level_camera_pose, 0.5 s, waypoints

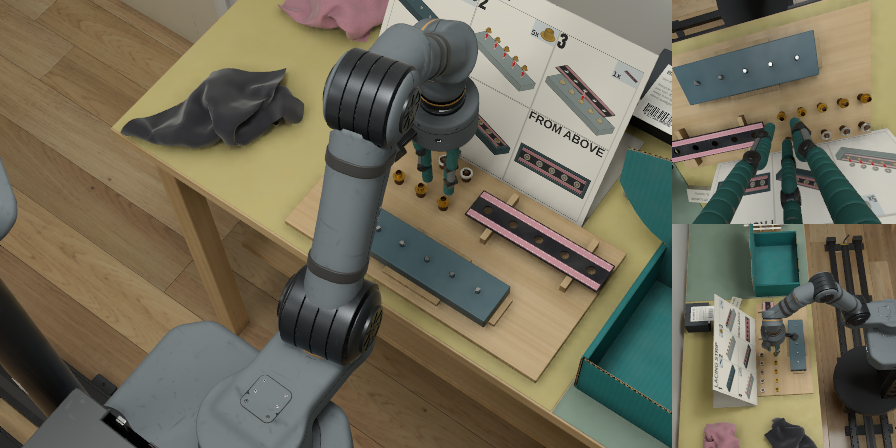R 41 1416 890, 0 100 1, -99 0 14, 29. Camera 2362, -7 86 50, 100 8 0
R510854472500600501401500514029

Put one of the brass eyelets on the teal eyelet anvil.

R510862472
